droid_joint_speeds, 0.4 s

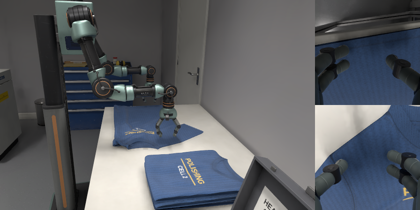R joints 9 14 82 13 -91 -164, 468 -331 51, 0 0 -100, -95 31 0, 56, tips 0 -37 145, 12 35 146, -12 36 146. L joints 18 4 72 3 -90 162, 516 271 53, 0 1 -100, 96 -28 0, 52, tips 0 35 145, 12 -34 146, -12 -34 146. Torso joints 861. Base. Camera 124 -1366 559, 25 92 -31, 97 -26 2

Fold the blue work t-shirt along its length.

[0.00, -0.03, -0.13, -0.03, 0.13, -0.02, 0.55, 0.000, 0.000, 0.000, 0.000, 0.000, 0.000, 0.000, 0.000, 0.000, 0.01, -0.03, -0.16, -0.03, 0.14, 0.00, 0.58, 0.000, 0.000, 0.000, 0.000, 0.000, 0.000, 0.000, 0.000, 0.000, 0.000, 0.000, 0.000, 0.000]
